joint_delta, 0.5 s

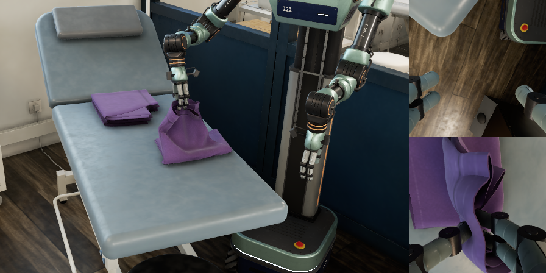R joints -7 39 107 51 -83 -44, 427 -341 182, 18 25 -95, 56 77 31, 0, tips 0 -13 143, 12 4 147, -12 5 147. L joints 22 -4 72 -3 -103 1, 504 208 125, -14 -1 -99, -99 0 14, 80, tips 0 49 145, 12 -48 147, -12 -48 147. Torso joints 809. Base. Camera 1962 578 913, -80 -42 -43, -49 87 5

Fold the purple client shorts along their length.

R376625434733751375501t500526486i500476486m500476485 L500500499500500500501t500500500i500500500m500500500 B500500500
